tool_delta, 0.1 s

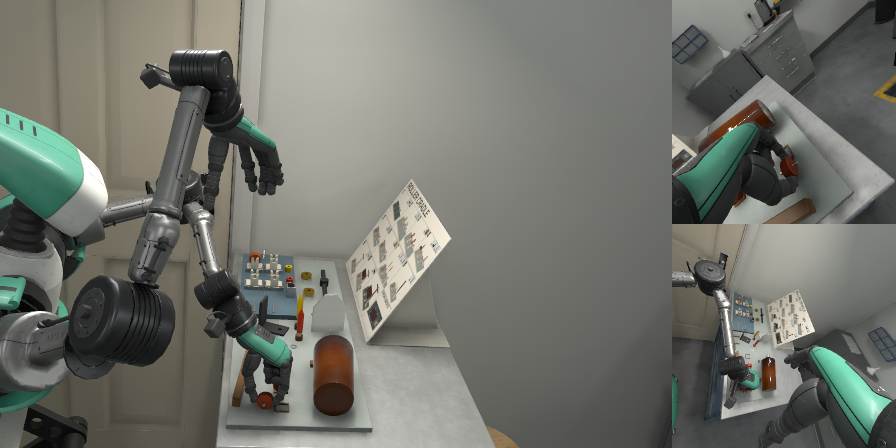R -119 343 996, 0 100 -1, 49 1 87, 96, tips 15 -12 123, 21 106 124, 4 106 125, -13 107 122, -28 104 102. L -49 756 1076, 0 100 -6, -100 1 6, 13, tips 16 -26 124, 16 -64 126, 6 -44 69, -10 -40 61, -21 -39 55. Base. Camera 1648, 4 35 93, 99 -10 0

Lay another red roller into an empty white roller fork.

R500500500t500500500 L500500500500500500487t502486496i502513496m500500497r500500497l500500498
